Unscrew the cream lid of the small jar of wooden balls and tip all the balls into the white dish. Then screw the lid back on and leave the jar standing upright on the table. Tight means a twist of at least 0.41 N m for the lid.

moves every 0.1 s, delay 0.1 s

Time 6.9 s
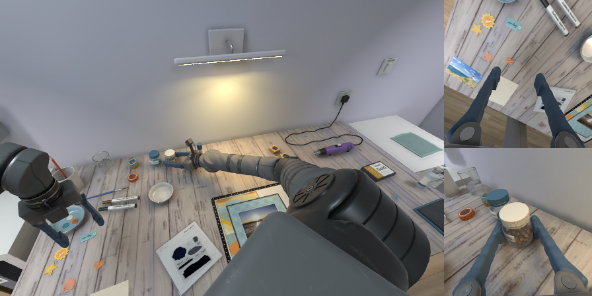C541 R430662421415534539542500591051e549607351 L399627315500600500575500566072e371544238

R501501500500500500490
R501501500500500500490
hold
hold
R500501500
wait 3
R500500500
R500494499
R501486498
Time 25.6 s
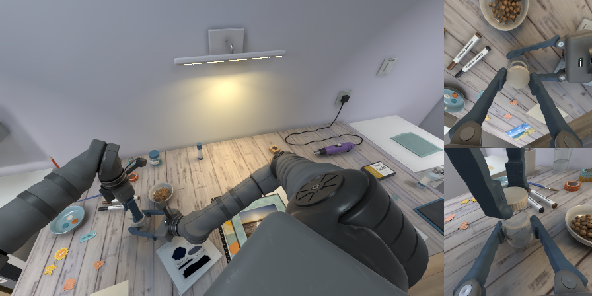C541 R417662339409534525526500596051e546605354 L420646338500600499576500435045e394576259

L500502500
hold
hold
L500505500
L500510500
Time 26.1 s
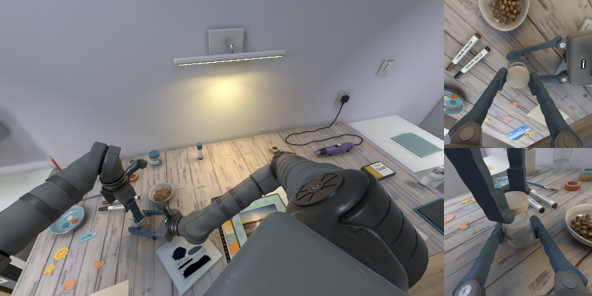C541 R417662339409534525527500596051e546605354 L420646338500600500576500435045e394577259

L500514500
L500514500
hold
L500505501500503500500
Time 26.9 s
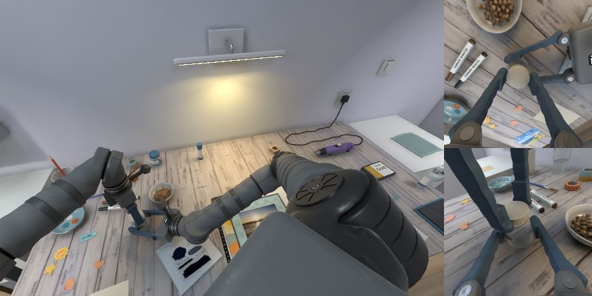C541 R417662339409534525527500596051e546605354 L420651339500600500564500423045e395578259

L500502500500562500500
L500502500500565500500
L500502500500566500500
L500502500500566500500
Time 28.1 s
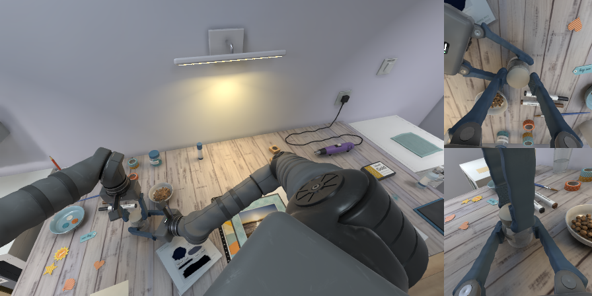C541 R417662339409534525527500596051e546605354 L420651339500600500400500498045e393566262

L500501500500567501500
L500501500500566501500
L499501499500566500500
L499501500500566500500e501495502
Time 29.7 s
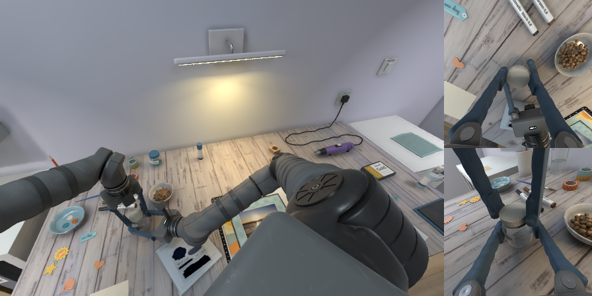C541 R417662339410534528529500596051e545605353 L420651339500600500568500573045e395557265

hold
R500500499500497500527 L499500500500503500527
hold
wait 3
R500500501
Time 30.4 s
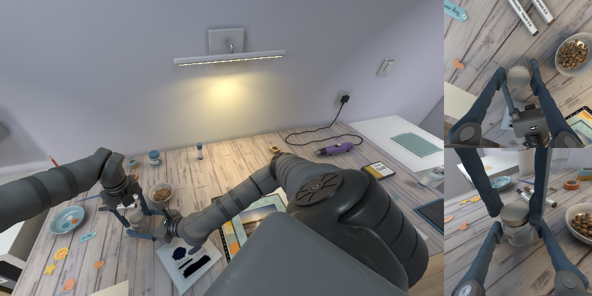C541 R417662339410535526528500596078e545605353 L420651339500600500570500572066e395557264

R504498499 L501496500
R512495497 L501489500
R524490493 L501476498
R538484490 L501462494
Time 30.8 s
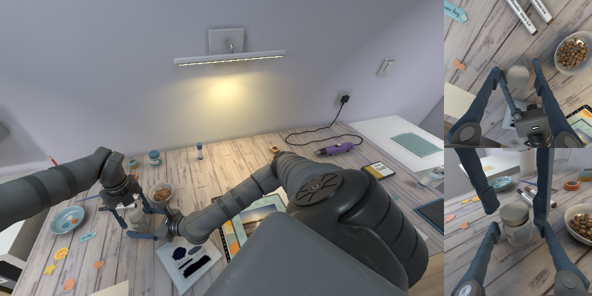C541 R418661339410534525527500596078e547604354 L420650338500600500570500571073e395556264

R546476487 L503454486
R548467487 L506455474
R541465489 L506463468
R530469491 L506472471e483480481
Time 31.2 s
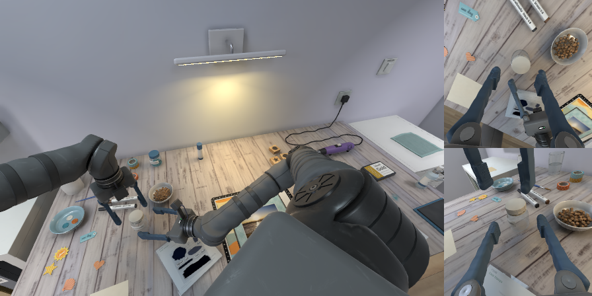C541 R434652334410535525527500596078e562595355 L421635333500600501570500571073e388543259

R519478494 L504482480499500500500
L502491489
hold
R501499500
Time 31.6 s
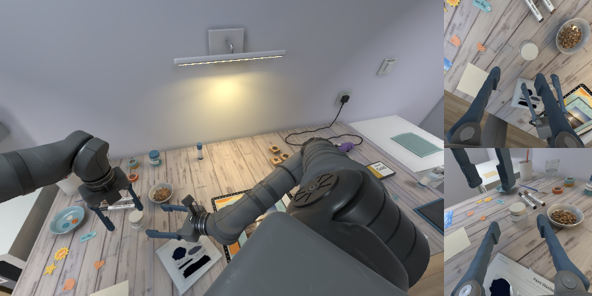C541 R441646333410535525527500596078e567592355 L423629327500600500570500571073e385540256

hold
hold
hold
hold
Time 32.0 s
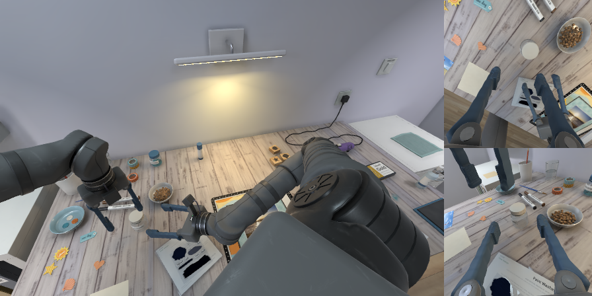C541 R441645333410534525527500596078e567591355 L423629326500600500570500571073e385540255

hold
hold
hold
hold
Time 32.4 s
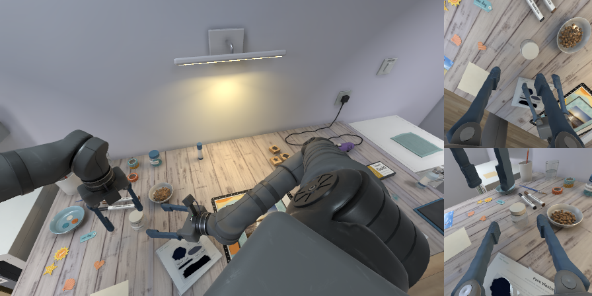C541 R441645333410534525527500596078e567591355 L423629326500600500570500571073e385540255

done
